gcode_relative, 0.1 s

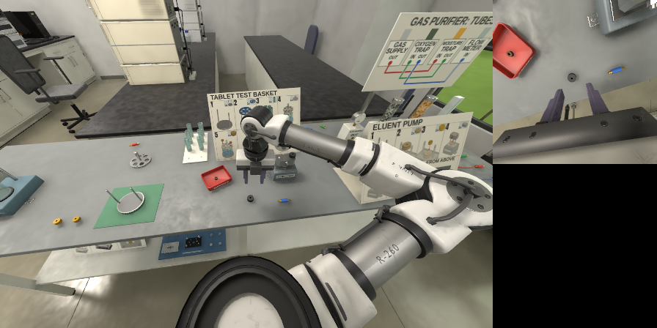R 604 -13 118, 1 0 -100, 4 -100 0, 42. Base. Camera 250 3 559, 70 2 -72, 3 -100 0

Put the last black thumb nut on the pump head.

G91 G1 X-1.1 Y1.7 Z-18.1 A0.0 B-0.1 C8.7 S42.3
